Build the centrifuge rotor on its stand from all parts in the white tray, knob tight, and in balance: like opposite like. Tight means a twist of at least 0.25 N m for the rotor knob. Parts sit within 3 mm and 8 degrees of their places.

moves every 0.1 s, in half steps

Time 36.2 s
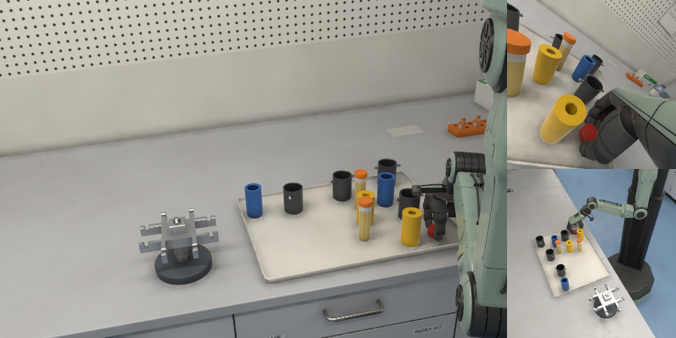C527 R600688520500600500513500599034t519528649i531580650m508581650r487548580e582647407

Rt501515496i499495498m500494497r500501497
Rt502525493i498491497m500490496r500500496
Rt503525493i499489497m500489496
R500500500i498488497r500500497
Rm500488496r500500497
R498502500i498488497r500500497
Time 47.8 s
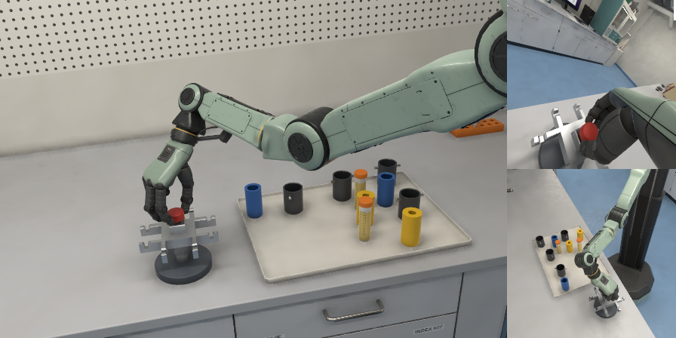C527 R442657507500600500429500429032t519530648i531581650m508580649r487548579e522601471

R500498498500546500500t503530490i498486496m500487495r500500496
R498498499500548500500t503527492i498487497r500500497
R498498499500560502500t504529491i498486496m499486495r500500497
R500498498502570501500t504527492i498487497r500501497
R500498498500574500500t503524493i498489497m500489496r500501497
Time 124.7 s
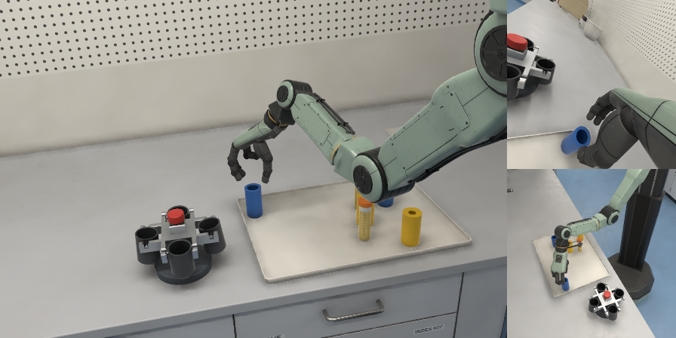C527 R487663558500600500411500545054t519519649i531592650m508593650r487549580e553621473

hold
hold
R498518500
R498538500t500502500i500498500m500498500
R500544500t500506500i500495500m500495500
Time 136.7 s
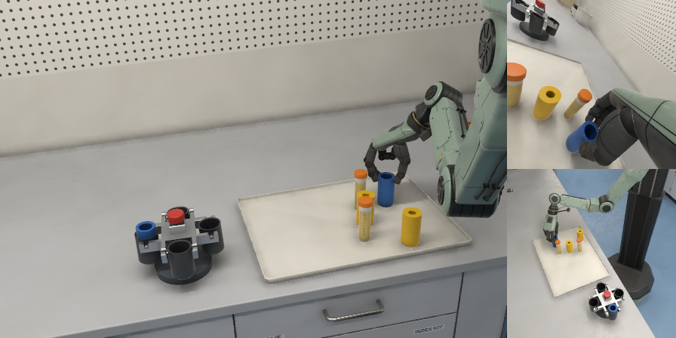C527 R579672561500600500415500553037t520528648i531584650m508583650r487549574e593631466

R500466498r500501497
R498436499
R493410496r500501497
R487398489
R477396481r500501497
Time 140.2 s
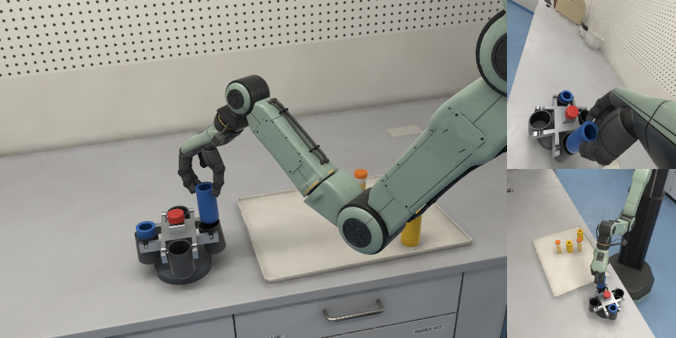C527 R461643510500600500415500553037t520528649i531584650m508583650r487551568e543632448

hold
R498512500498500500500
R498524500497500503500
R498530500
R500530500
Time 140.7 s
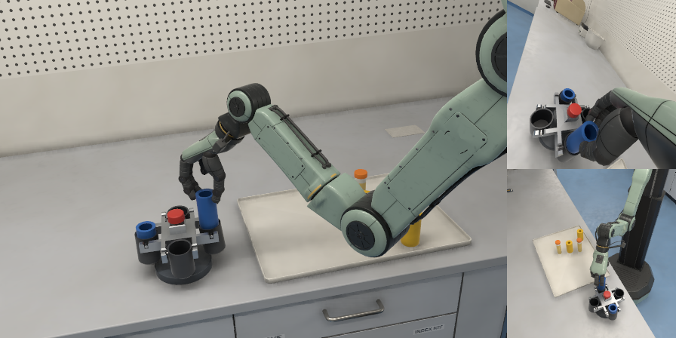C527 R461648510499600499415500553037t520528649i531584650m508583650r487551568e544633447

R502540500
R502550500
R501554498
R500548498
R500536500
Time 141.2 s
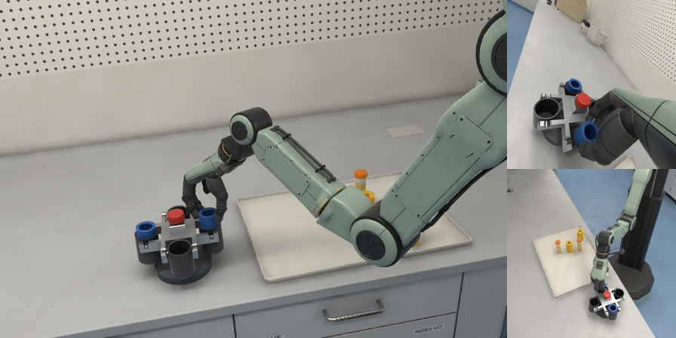C527 R461661510499600499415500553037t520528649i531584650m508583650r487551568e548635444

R500524500
R500512500
hold
hold
hold
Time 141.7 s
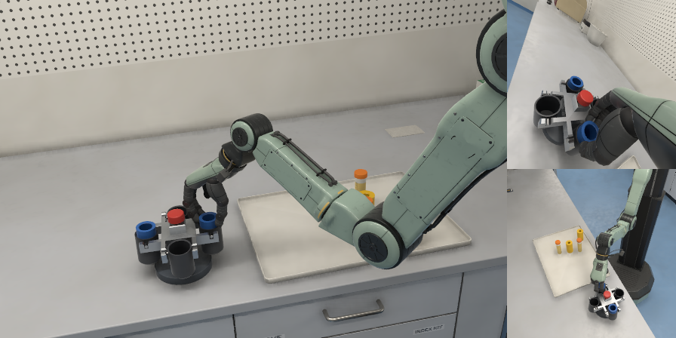C527 R461663510499600499415499553037t520528649i531584650m508583650r487551568e549636443

hold
Rt501512498i500493499m500494499
R502498500t500502500i500499500m500499500
Rt500499500i500501500m500501500
R500496500
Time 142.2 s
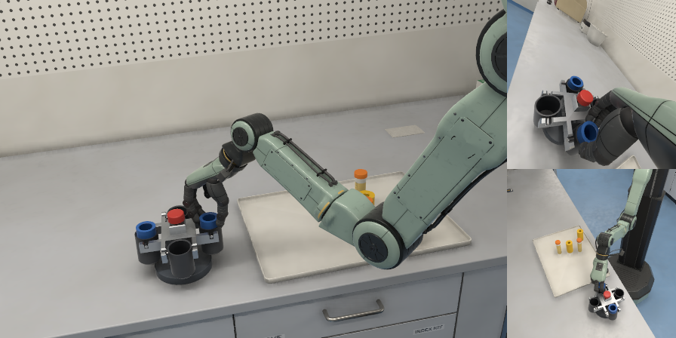C527 R461663510499600499415499553040t519525649i531585650m508585650r487551568e549636443

R500494500t500500499i499501500m500501500
R500490500t500499500i500501500m500501500
R508474500t500496500i500504500m500504500
R523458501500502500500t500493500i500508499m500508499r500499505
R558464502500504498500t500495500i500506500m500506500r500499506
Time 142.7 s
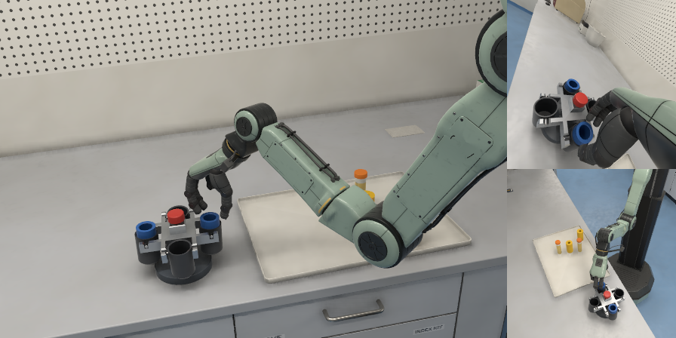C527 R463657510498600499416499554048t519522649i531589650m508589650r487550569e549636444

R590482505500506498500r500499506
R604494505500506500500r500499506
R606496505500506500500r500499505
R606500503498506499500r500499504
R606502503499506496500
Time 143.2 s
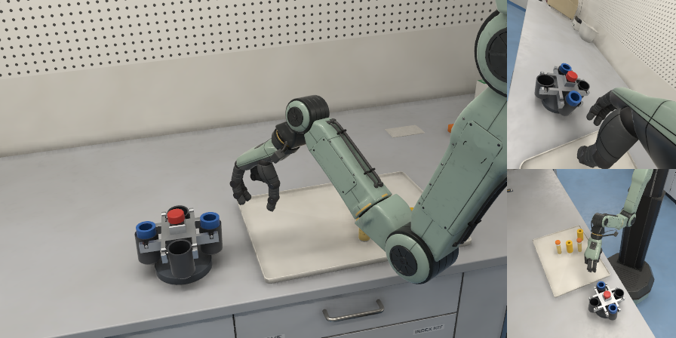C527 R493654511498600499419499559055t519519649i531593650m508592650r487548579e563642438

R606504505499506496500t500501500r500500501
R606502505500506498500
R606502505500506498500
R606502505500506498500
R606504505500508498500
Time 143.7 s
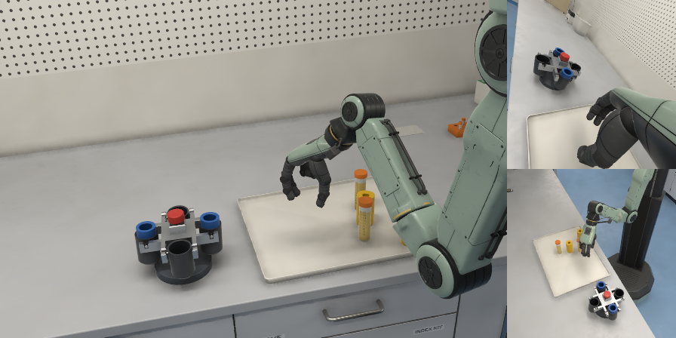C527 R522655512498600500423498564054t519520649i531593650m508592650r487548579e574645431

R604504505500508498500
R604504503499506496500
R606504503499506496500
R606502505500506498500
R606504505500506498500
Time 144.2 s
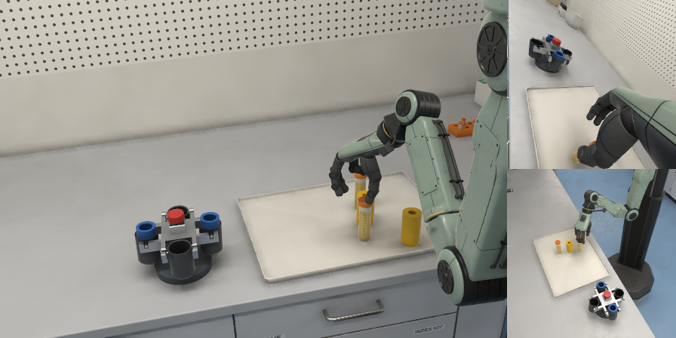C527 R551655513499600501427499568054t519520649i531593650m508592650r487548579e581646425

R606508505499506496500
R606510505499508496500
R604516505500508498500
R598522505500506498500
R575530504500504498500
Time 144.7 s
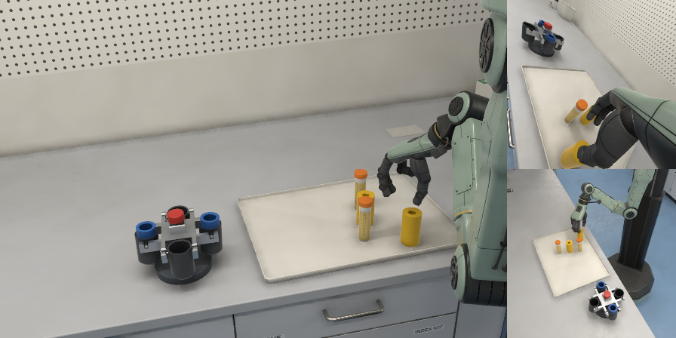C527 R578659515499600501431499573054t519520649i531593650m508592650r487548579e586647424

R548534503
R523524501500502498500
R506508501
hold
R500500500500500498500
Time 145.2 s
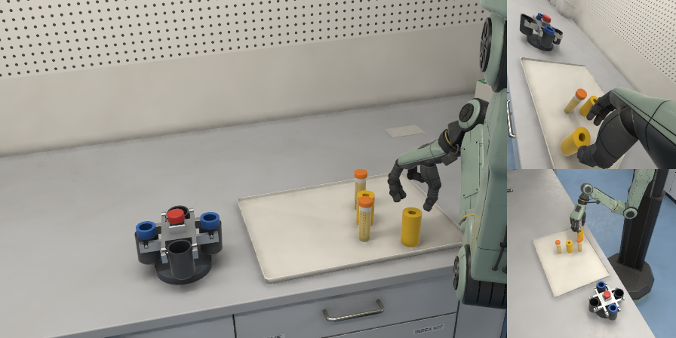C527 R583663515500600500432500573054t519520649i531593650m508592650r487548579e586647423

hold
hold
hold
hold
R500518500
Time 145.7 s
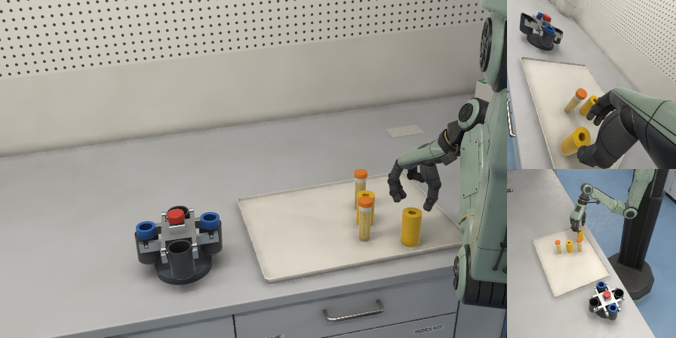C527 R583664515500600500432500573054t519520649i531593650m508592650r487548579e586647423

R500538500t500502500i500497500m500498500
R500544500t500505500i500494500m500495500
R500536500i500494500m500495500
R500522498t500505500i500494500m500495500
Rt500504500i500494500m500494500
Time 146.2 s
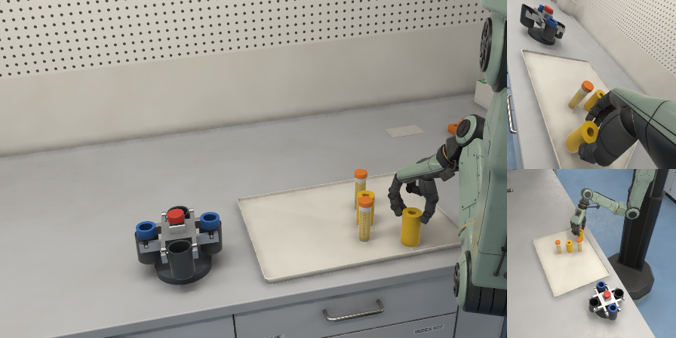C527 R583673515500600500432500573042t519525649i531586650m508586650r487548579e585647419

Rt500504500i500493500m500495500
Rt500499500i500499500m500494500
Rt500505499i500497499m500498499
Rt501513497i499494498m500496498r500500497
Rt502520496i499491498m500494497r500500496
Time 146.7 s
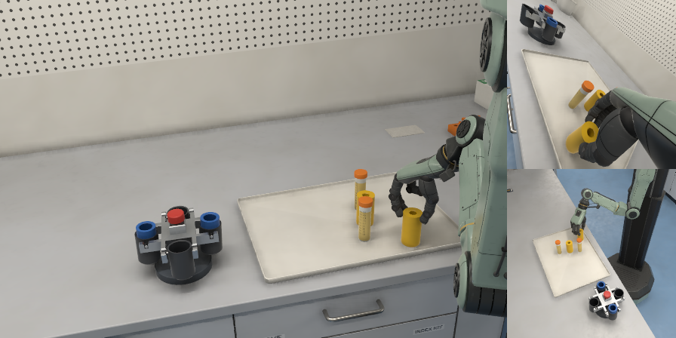C527 R583673515500600500432500573038t519526648i531583650m508583650r487549578e585647419

Rt501516497i499492498m500494498
Ri499491498m500493498r500500497
Rt501515497r500500497
R500496500t501516497m500492498r500500497
R500472500t501517497r500501497
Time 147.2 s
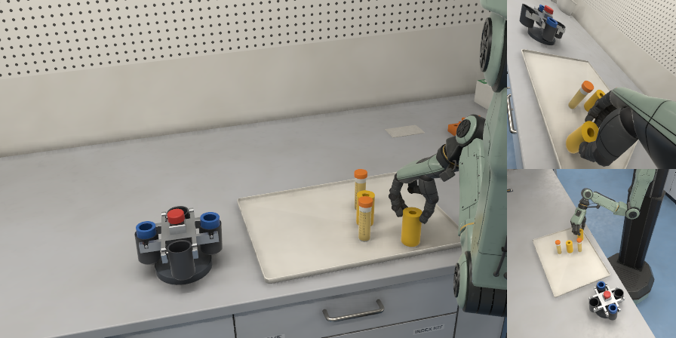C527 R583672515500600500432500573037t519527648i531583650m508583650r487549573e585647419

R498442500i498490498r500501497
R489416499m500492497r500501497
R477404498t502520496i498489498m500491497r500501497
R457404494t502521495i499489497
R438414491m500491497r500501498
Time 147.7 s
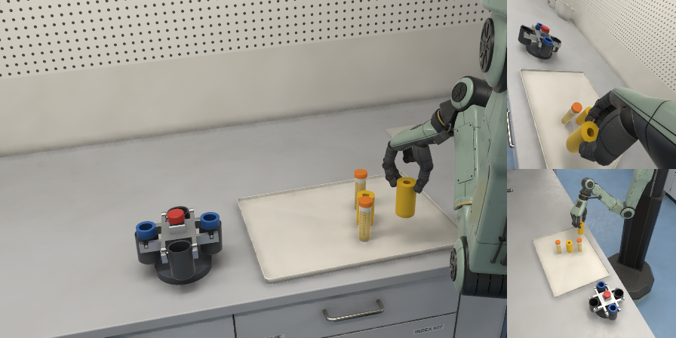C527 R576648514501600501432500573036t520527649i531582650m508583650r487550568e587646428

R419434487r500502499
R405456484
R397474482
R393488483
R391494486
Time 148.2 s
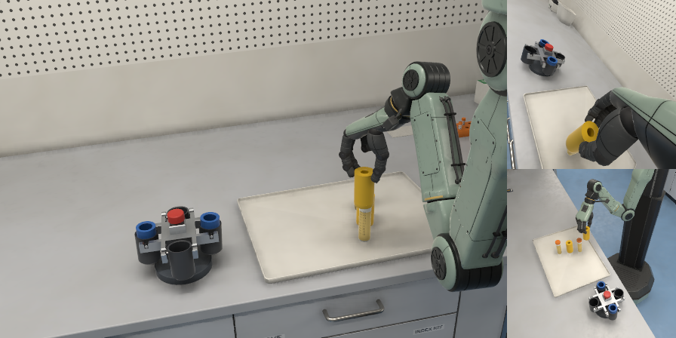C527 R549640509501600500432501573036t520527649i531582650m508583650r487552568e581645433

R392494489
R393496493
R392496496
R391494500
R391494502
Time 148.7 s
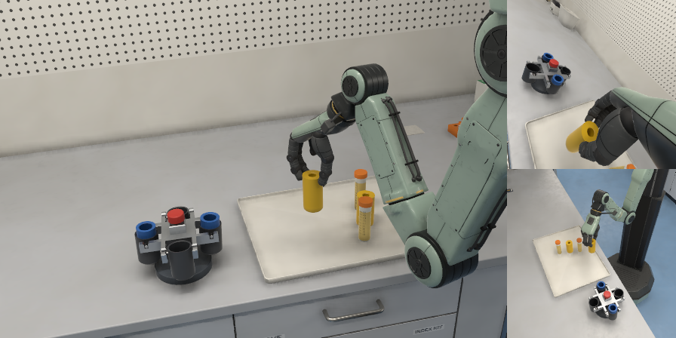C527 R519638508501600500432501573036t520527649i531582650m508583650r487552568e571644436

R390494506
R391496510
R392496514
R393494516
R394494520
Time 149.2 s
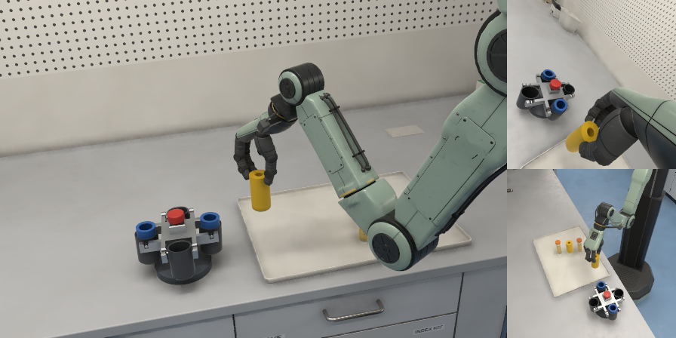C527 R489637511501600500432501573036t520527649i531582650m508583650r487552568e556638444

R394496522
R393494526
R394494530
R397496534
R398498536
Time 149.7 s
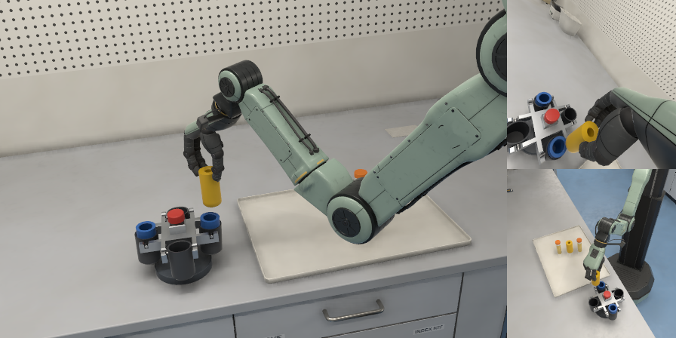C527 R460636519501600499432501573036t520527649i531582650m508583650r487552568e538628452

R399504535
R401512535
R424526527
R453534518
R480526511
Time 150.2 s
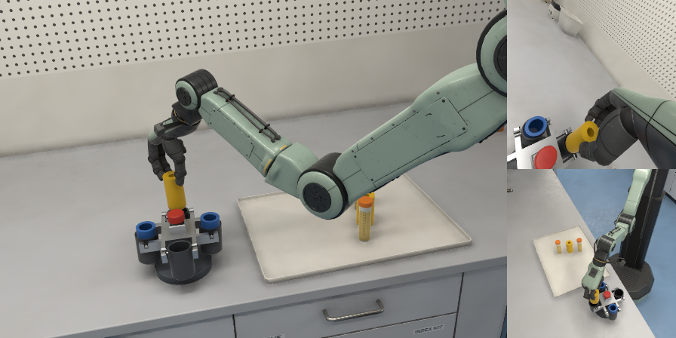C527 R440642525501600499432501573036t520527649i531582650m508583650r487552568e526617457

R497508505
hold
hold
hold
hold
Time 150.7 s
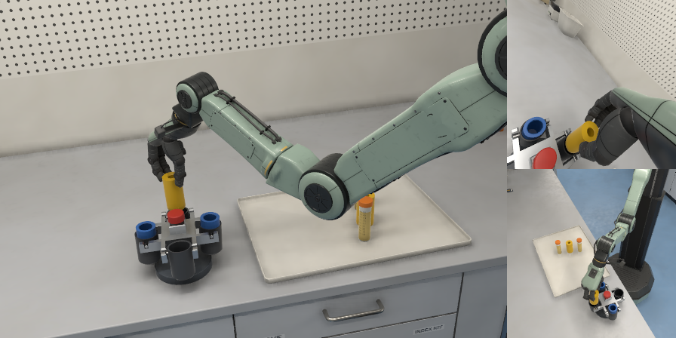C527 R440642525500600500432500573036t520527649i531582650m508583650r487552568e526617456

hold
R502512501
R502524501
R500530500
R500532500
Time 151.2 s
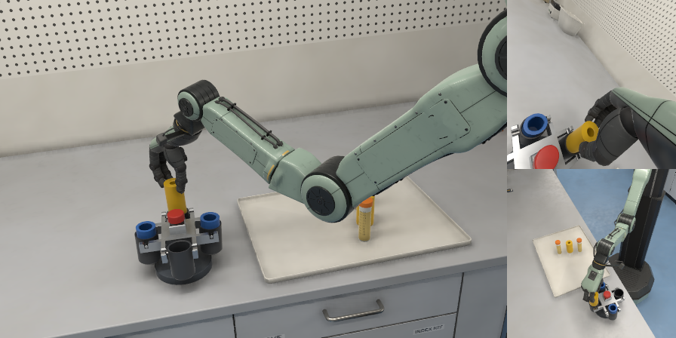C527 R440648526500600500432500573036t520527649i531582650m508583650r487552568e527618456

R500540500
R500550500
R498552500500500502500
R500548500
R500536500
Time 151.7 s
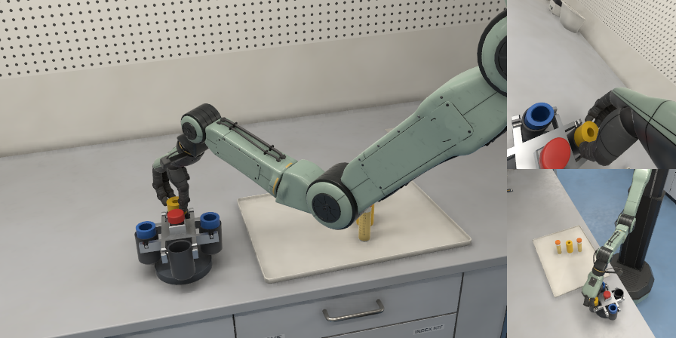C527 R440661526500600500432500573036t520527649i531582650m508583650r487552568e529621454

R500524500
hold
hold
R500500500
hold
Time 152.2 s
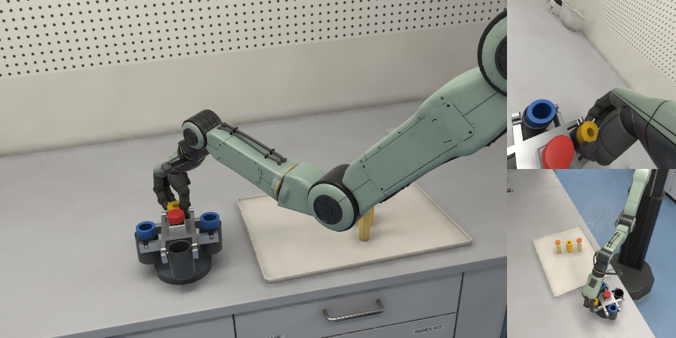C527 R440663526500600500432500573036t520527649i531582650m508583650r487552568e530622454

hold
Rt502519496i498490498
R500498500t501509499i499496499m500496499
Rt500499500i500501500m500501500
R500496500
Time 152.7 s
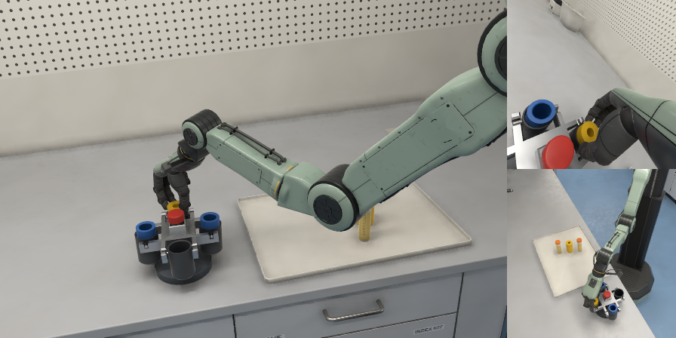C527 R440663526500600500432500573039t520525649i531584650m508584650r487552568e530622454

R500494500m500501500
R500490500t500500499i500501500m500501500
R506470499t500499500i500502500m500502500
R516452500498498500500t500495500i500507500m500506500r500499502
R551456506498494499500t500493500i500509499m500508499r500498506
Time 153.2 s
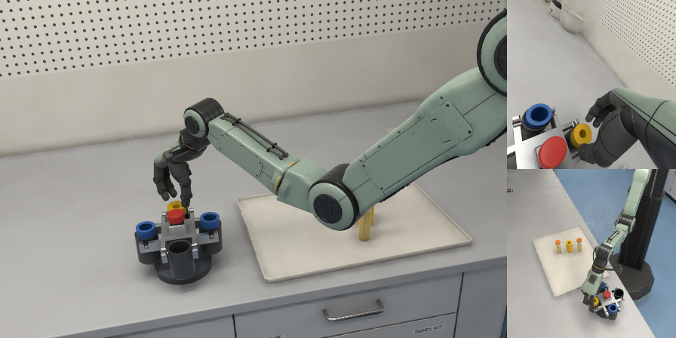C527 R442655526499600500431500572047t520522649i532588650m508588650r487552569e530621454

R585472510500492498500t500496500i499506500m500506500
R602490512500490500500m500503500r500499507
R606500513500488500500r500499506
R604506511498488499500r500498505
R603510510498490499500r500499503
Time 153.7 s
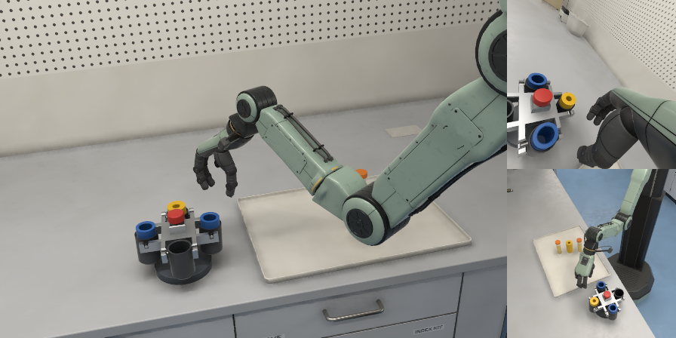C527 R470653529499600500424499565054t520519649i531593650m508593650r487549579e545631453

R604512511500490498500
R606514511500488498500r500500501
R606514511498488499500
R604514511498490499500
R604512513500490498500
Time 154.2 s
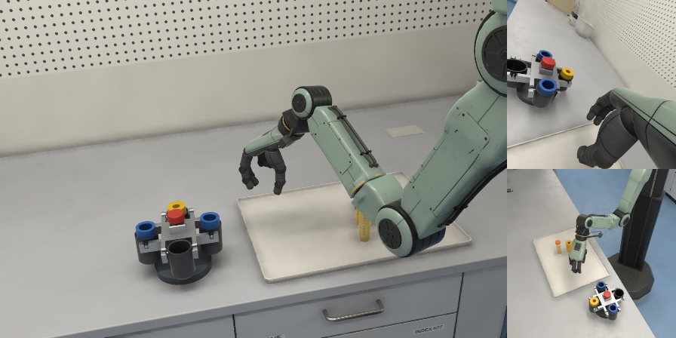C527 R498656532499600500418499557054t520519649i531593650m508593650r487548580e561637450

R604512511500490498500
R604512511500490498500
R604514511498490499500
R604512511498490499500
R602512512500488498500
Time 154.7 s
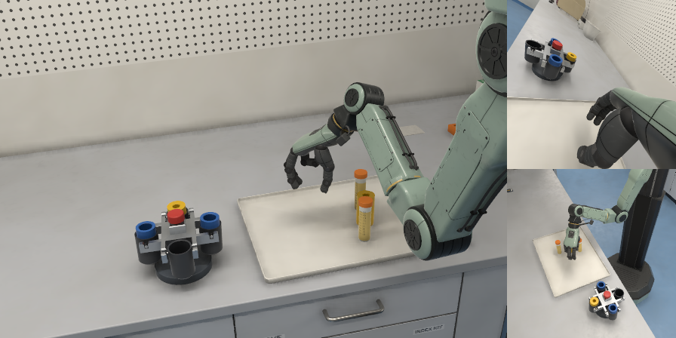C527 R524659535499600500413499550054t520519649i531593650m508593650r487548580e573639449

R602512512500488498500
R604512511500490498500
R604512511500490498500
R597510511500490498500
R580508509500492498500
